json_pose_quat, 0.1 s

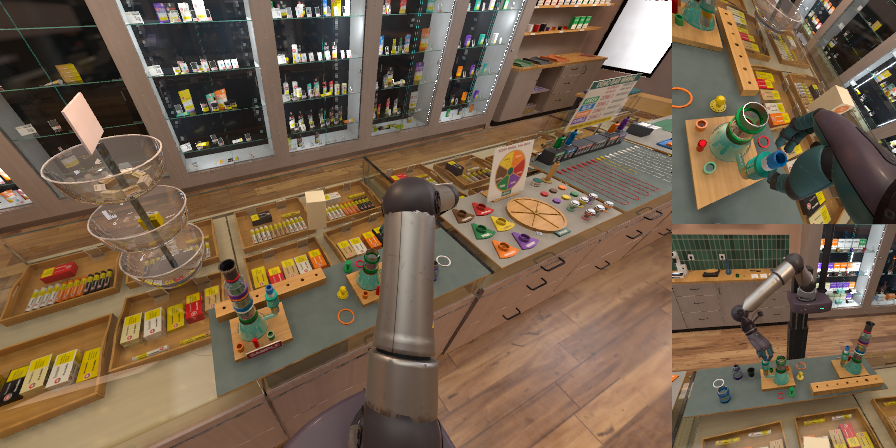R 535 -335 202, 0 2 -100, 71 71 1, 32, tips 16 23 125, 24 71 126, 7 70 125, -10 40 65, -22 40 59. Base. Camera 20 117 866, 68 -31 -67, -41 -91 0
{"arm": {"position": [0.535, -0.335, 0.202], "rotation": [0.002, -0.384, -0.923, -0.009], "gripper": 0.032, "thumb": [0.016, 0.023, 0.125], "index": [0.024, 0.071, 0.126], "middle": [0.007, 0.070, 0.125], "ring": [-0.010, 0.040, 0.065], "little": [-0.022, 0.040, 0.059]}, "base": [0.000, 0.000, 0.000]}

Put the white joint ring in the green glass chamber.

{"arm": {"position": [0.535, -0.334, 0.233], "thumb": [0.015, 0.023, 0.125], "little": [-0.021, 0.040, 0.059]}}
